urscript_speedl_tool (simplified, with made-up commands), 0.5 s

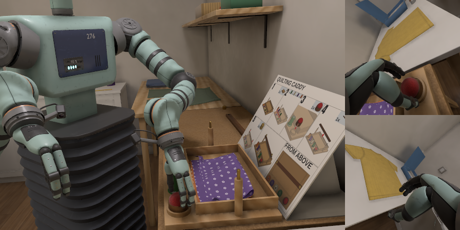R -207 230 392, 16 97 -20, 62 -26 -74, 45, tips 13 10 105, 18 68 105, 3 68 105. L -11 365 557, -3 100 0, -45 -2 89, 58, tips 12 -4 105, 18 -73 106, 3 -75 106. Base. Camera 424, -2 29 96, 100 7 0

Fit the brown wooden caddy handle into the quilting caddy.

right: speedl(in_tool([0.000, 0.000, 0.000, 0.00, 0.00, 0.00]), a=5)
right: rq_move(112)
right: set_thumb([0.000, 0.000, 0.000])
right: set_index([0.000, 0.000, 0.000])
right: set_middle([0.000, 0.000, 0.000])
left: speedl(in_tool([-0.123, 0.120, -0.088, 0.01, 0.00, -0.43]), a=5)
left: rq_move(88)
left: set_thumb([0.000, 0.002, 0.000])
left: set_index([0.000, 0.001, 0.000])
left: set_middle([0.000, 0.006, 0.001])
set_base([0.000, 0.000, 0.000])
